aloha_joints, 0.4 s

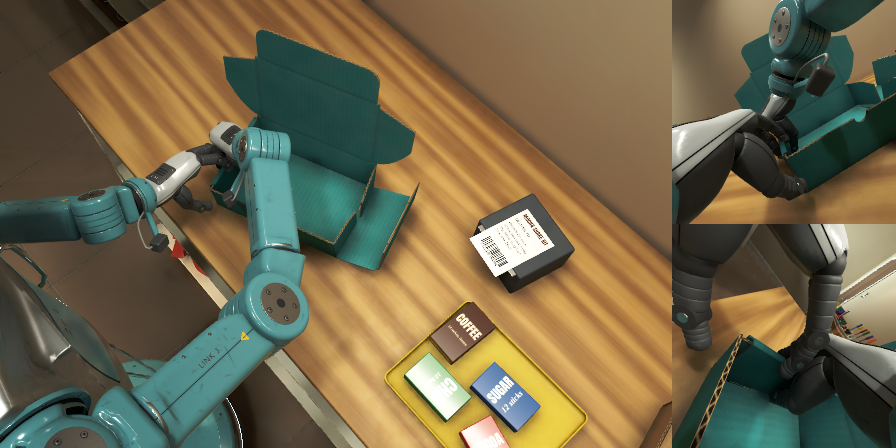R joints 65 -2 -73 55 77 -46 -47, 524 122 804, 14 8 -99, 4 100 9, 5, tips 12 29 124, 21 46 123, 3 53 125. L joints 9 18 -46 123 -36 -71 72, 449 89 844, 46 -17 -87, -87 -29 -40, 58, tips 15 -11 125, 23 -85 126, 2 -84 125. Torso joints 294. Base. Camera 217 -461 1858, 29 31 -90, 71 -71 -2
[0.155, 0.317, -0.797, 2.144, -0.623, -1.233, 1.261, 0.60, 0.015, -0.011, 0.125, 0.023, -0.085, 0.126, 0.002, -0.084, 0.125, 1.129, -0.028, -1.278, 0.953, 1.341, -0.811, -0.827, 0.05, 0.012, 0.029, 0.124, 0.021, 0.046, 0.123, 0.003, 0.053, 0.125, 0.294, 0.000, 0.000, 0.000]

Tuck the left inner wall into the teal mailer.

[0.156, 0.319, -0.795, 2.120, -0.600, -1.219, 1.265, 0.44, 0.015, -0.011, 0.125, 0.020, -0.078, 0.125, 0.006, -0.080, 0.126, 1.130, -0.032, -1.280, 0.956, 1.335, -0.807, -0.812, 0.00, 0.022, 0.053, 0.116, 0.020, 0.040, 0.121, 0.004, 0.044, 0.120, 0.294, 0.000, 0.000, 0.000]
